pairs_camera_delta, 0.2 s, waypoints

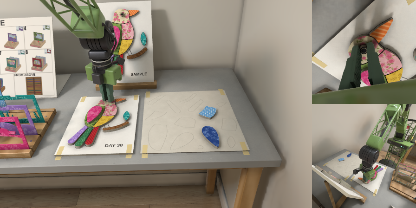R -170 -10 910, 4 83 56, 91 20 -36, 13. Camera 503, -4 -83 -56

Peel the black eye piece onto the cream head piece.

position x=+0 y=+0 z=+0 grip=+15
